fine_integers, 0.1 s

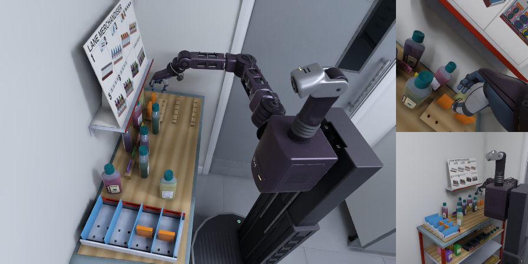R 452 -515 207, 9 3 -100, 99 -14 8, 27, tips 13 20 104, 20 59 105, 5 59 105, -8 34 56, -18 33 50. Base. Camera 447 432 954, -15 -66 -73, -99 10 12
45199,-51456,20743,23386,20396,1333,2712,1262,1957,10438,1993,5934,10511,528,5924,10515,-813,3370,5559,-1800,3293,5035,0,0,0

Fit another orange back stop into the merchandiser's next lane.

47508,-53546,17278,23745,19992,1480,2674,1275,1947,10439,1991,5858,10562,526,5939,10520,-816,3375,5590,-1774,3293,5012,-7,13,3
